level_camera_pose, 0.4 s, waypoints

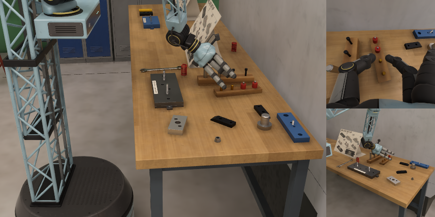R 277 675 1620, 79 60 -8, -7 -4 -100, 26, tips 0 -26 176, 30 122 159, 0 23 178, -30 122 159. Base. Camera 775, 0 47 89, 100 1 0
R569669655579560492493496400026t500500500i500500500m500500500r500500500 B500500500

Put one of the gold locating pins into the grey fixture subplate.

R571671657579561492493496400026i500503497m500501500r500503497
